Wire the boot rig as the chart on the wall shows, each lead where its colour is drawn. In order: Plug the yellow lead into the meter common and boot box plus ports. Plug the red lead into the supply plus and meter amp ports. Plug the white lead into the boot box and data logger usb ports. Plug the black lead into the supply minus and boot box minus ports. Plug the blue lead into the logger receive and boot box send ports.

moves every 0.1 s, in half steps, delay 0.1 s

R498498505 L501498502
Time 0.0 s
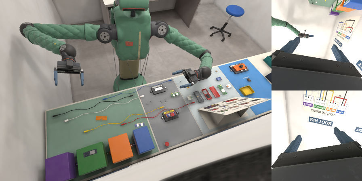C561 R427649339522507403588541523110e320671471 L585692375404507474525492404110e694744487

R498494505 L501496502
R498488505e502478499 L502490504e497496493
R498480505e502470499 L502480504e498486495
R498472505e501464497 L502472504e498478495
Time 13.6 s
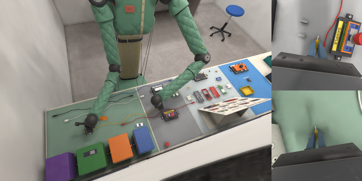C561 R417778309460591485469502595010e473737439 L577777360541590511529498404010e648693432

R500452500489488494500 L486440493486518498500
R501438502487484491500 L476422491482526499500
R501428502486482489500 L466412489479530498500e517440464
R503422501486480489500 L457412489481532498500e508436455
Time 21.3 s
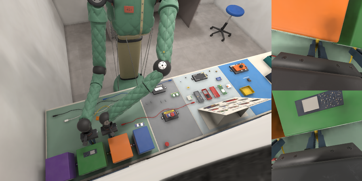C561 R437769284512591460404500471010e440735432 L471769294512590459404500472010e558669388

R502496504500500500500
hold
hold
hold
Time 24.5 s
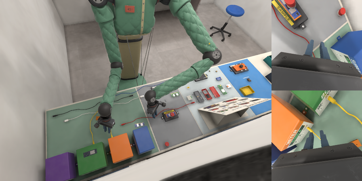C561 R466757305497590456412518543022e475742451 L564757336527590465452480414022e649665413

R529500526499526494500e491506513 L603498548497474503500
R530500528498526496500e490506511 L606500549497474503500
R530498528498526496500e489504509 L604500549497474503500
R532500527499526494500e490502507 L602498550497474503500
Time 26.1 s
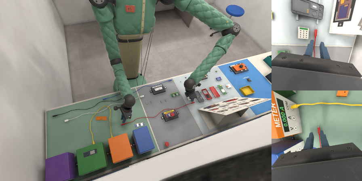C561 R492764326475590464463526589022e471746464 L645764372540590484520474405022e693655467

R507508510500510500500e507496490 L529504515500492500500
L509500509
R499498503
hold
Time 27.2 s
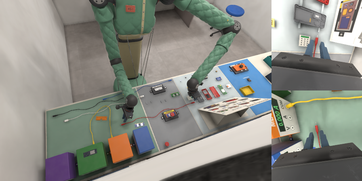C561 R492765327474590465467526591022e471746464 L649765374540590485523474406022e694654470

R498498501
hold
R498500501503502501500 L498498501504498498500
R497506497506502504500 L499504498508498499500
R494516492512504508500 L504514494514498498500
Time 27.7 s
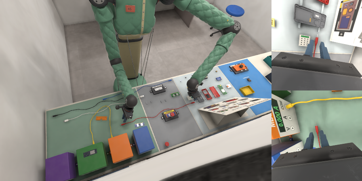C561 R492766327473590466468525591022e472745463 L649766374541590487524476406022e693655468

R490526487519504513500 L507526490522496499500
R488532483524506515500 L508530490528494498500
R488534483524506515500 L507532490528492498500
R491532489518506511500 L506530493522494499500
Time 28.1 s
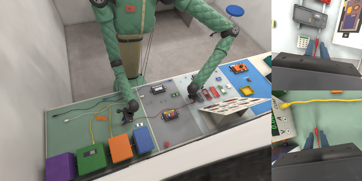C561 R491772323463591480470508595022e474742452 L651772372542591504527492404022e688659459

R494530496510504508500 L503526497513498499500
R496520502 L501520502506500499500
R497512503 L500512504
R497506503 L497504503
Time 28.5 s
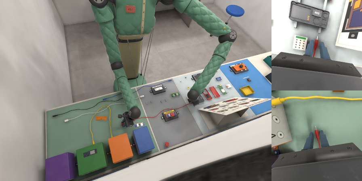C561 R490778322458590488472500596022e475741450 L652778371542590513529500404022e686662456

R498502501502500499500
hold
L497498499
hold
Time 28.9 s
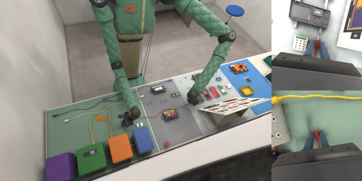C561 R490779322458590488472499596022e475741449 L652779371542590513529500404022e685662456

R498498501498500501478 L498496501500500500478
hold
hold
hold
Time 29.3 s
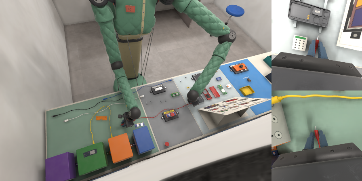C561 R490779322458590488472500596010e475741449 L652779371542590513529500404010e685662455

hold
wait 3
R498492501499498498500 L496488502497502499500
R498484501497496497500 L496478500495504498500
R496470502493492494500e488502499 L490458498490510498500
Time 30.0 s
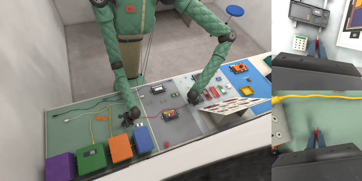C561 R490778322459590486470501595010e474741450 L651777371543590510527498404010e686661456

R496458502489490494500e484504503 L483440497486518498500
R496444500488486492500e483506506 L473424495481524498500
R498432501487482491500e484506507 L460412490479530498500
R496428502486480489500e482506508 L451412489482532499500
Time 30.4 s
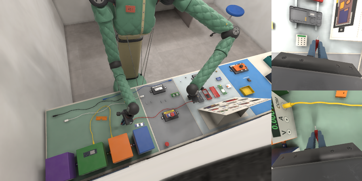C561 R490767322466591475461511591010e470743454 L646763369544589492511486402010e691654462

R494428501486480489500e479504507 L441416487484532499500
R492428501486478489500e478504505 L426424487487530500500
R492428506488478488500e475502503 L413432487489528500500
R485430511491476489500e472502502 L405440488493528499500
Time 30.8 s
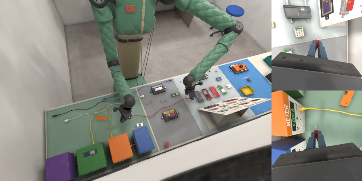C561 R489752322478590462449523583010e464745457 L632747366540588474489476404010e693650462

R481430515494474492500e471502498 L398442487493528499500
R478432519497474493500e469502494 L394444489495526498500
R478430519497474493500e467500491 L394446489495526498500
R478430519496474491500e468498488 L394446489496526500500
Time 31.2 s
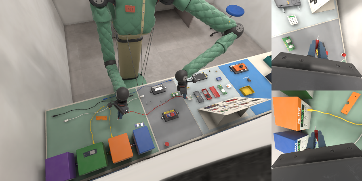C561 R485737325492589455436529571010e457746458 L610735363535586462470472409010e689650453

R479434521497474493500 L398446489494526501500
R475434522498474495500 L394446489494526501500
R473442523498474495500 L395452491495526498500e459498435
R470450525497474497500 L390458491497524497500
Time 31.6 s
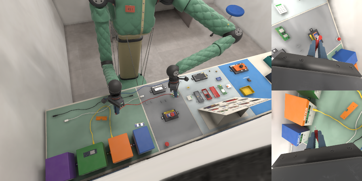C561 R480724330504588453425534557010e449746457 L589725361527584453453469417010e682649442

R467460528498472501500 L388464490498524496500
R464470532498472505500 L386474490499522494500
R464476532498474505500 L386480490501520493500
R465482529499474507500 L382484492503520492500
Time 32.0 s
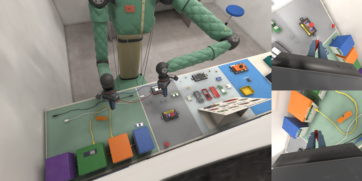C561 R473718336511587453414533540010e438745459 L565720358522583449439471426010e669651426

R470490520499474507500 L386484490503520492500
R480510505498474510500 L386484490501520493500e413498419
R491530491498474510500 L388484490501520493500e411498424
R503548477499474512500 L384484491501520493500
